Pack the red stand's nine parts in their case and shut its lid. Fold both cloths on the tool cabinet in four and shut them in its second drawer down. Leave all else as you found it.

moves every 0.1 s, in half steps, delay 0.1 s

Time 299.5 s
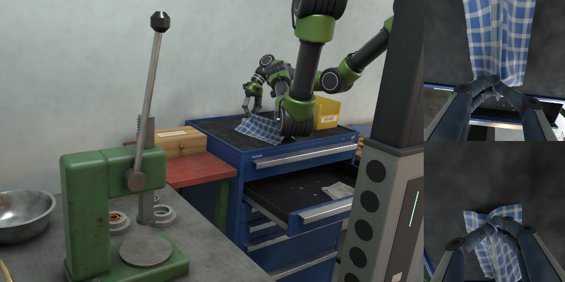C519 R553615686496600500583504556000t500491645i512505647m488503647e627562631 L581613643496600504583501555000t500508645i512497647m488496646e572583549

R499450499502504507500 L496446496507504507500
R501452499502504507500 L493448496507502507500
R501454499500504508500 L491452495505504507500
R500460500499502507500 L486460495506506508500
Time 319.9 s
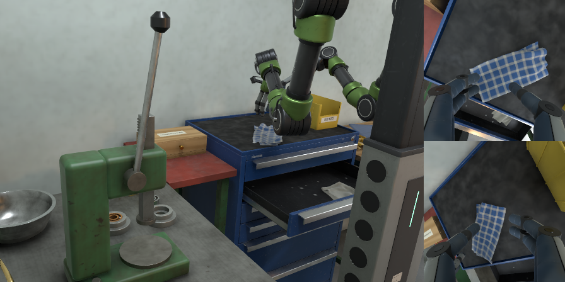C519 R594592687464592515593534514050t500466645i512533647m488533647e659582608 L562601649493599513556494583050t500534645i512467647m488467647e569583550

L504508504499494499500t500501500m500499500
L508520512497488497500
L515534522494480495500
L520546532491474495500
L525554537490470493500
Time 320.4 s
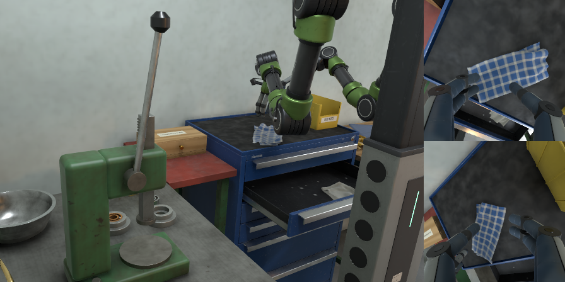C519 R594592687464592515593534514050t500466645i512533647m488533647e659582608 L563604651494599510552494585051t500535645i512467647m488466647e570582551

L527558539488468492500
L526558540490466490500
L526556540491466492500
L521548533493472493500
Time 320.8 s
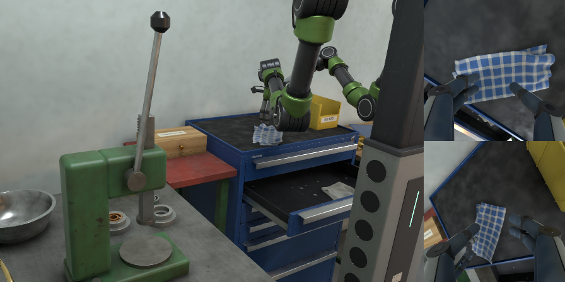C519 R594592687464592515593534514050t500466645i512533647m488533647e659582608 L567613657497600503536499593051t500535645i512467647m488466647e570581556

L518538525494478495500
L512524514497486497500
hold
L503504500
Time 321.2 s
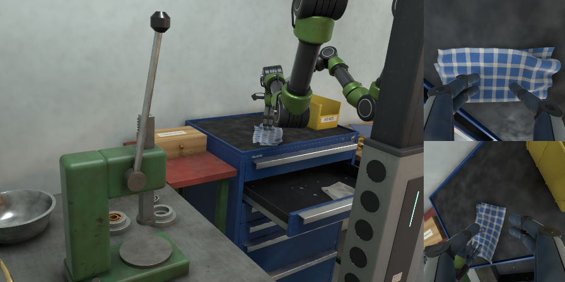C519 R594592688464592515593534514050t500466645i512533647m488533647e659582608 L570620662500600499523502597051t500535645i512467647m488466647e571579561

R500498497
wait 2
L500504497
L500510500
L500520500
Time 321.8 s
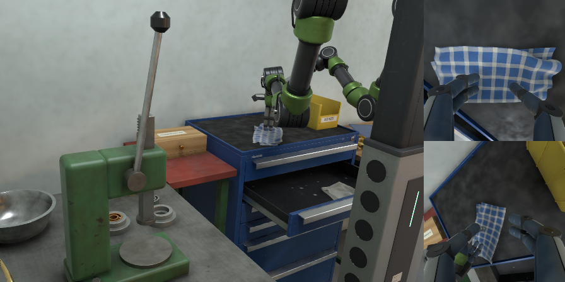C519 R594592688464592515593534514050t500466645i512533647m488533647e659582608 L571621663500600499522501598051t500535645i512467647m488466647e571579561

L500526500
L501532499
L501532499
L500528497
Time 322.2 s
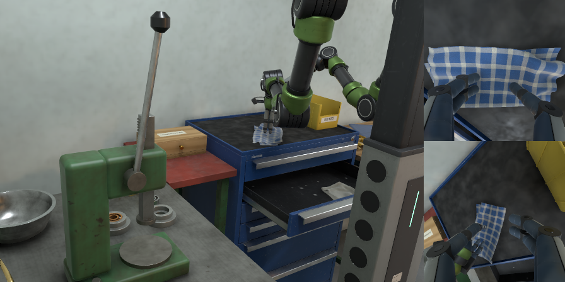C519 R594592688464592515593534514050t500466645i512533647m488533647e659582608 L571624663500600499522502598051t500535645i512467647m488466647e571579561

L500522497
L500514497
hold
hold
